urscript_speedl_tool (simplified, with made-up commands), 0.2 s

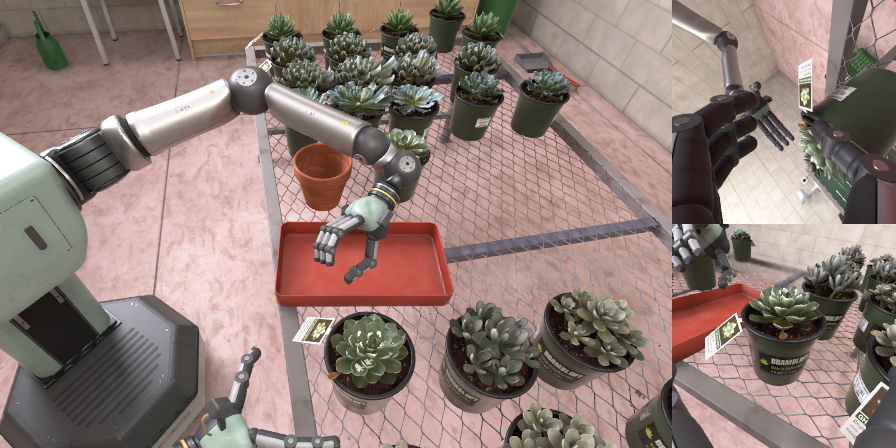R -40 615 209, 78 18 59, 62 -19 -76, 126, tips 0 -100 127, 23 99 130, 0 99 130, -23 99 130. L 25 609 443, -53 39 -75, 70 70 -13, 49, tips 0 35 145, 23 -32 146, 0 -32 146, -23 -33 146. Camera 801, 2 74 67, 100 -3 0

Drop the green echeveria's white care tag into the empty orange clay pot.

right: speedl(in_tool([0.000, 0.000, 0.000, 0.00, 0.00, 0.00]), a=5)
right: rq_move(0)
right: set_thumb([0.000, 0.000, 0.000])
right: set_index([0.000, 0.000, 0.000])
right: set_middle([0.000, 0.000, 0.000])
right: set_ring([0.000, 0.000, 0.000])
left: speedl(in_tool([0.000, 0.000, 0.000, 0.00, 0.00, 0.00]), a=5)
left: rq_move(156)
left: set_thumb([0.000, 0.000, 0.000])
left: set_index([0.000, 0.000, 0.000])
left: set_middle([0.000, 0.000, 0.000])
left: set_ring([0.000, 0.000, 0.000])
